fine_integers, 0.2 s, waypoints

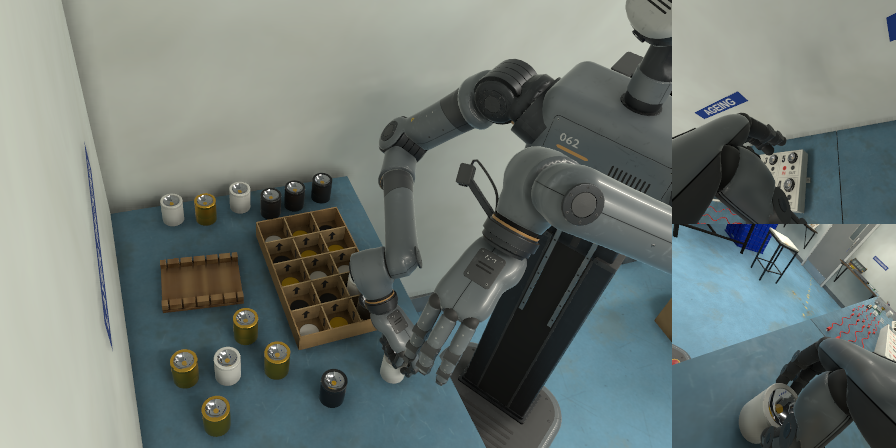R 396 -156 66, 1 0 -100, 16 99 0, 46, tips 17 15 123, 26 77 124, 6 77 124, -13 40 64. L 619 -20 535, 0 0 -100, -100 0 0, 96, tips 17 13 122, 29 -106 123, 6 -107 125, -18 -107 121. Base. Camera 1102 118 1186, -58 -39 -71, -63 77 9
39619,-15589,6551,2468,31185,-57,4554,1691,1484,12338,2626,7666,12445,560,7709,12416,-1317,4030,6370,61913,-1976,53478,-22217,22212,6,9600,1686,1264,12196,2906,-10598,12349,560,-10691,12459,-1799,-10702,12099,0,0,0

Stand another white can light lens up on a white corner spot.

39657,-15623,11428,2317,31184,-39,3105,1865,3513,12027,2526,6668,12353,560,6605,12217,-1321,4034,5896,61919,-1980,53489,-22218,22207,1,9600,1684,1264,12196,2906,-10598,12349,560,-10691,12459,-1799,-10702,12099,-4,-1,-2
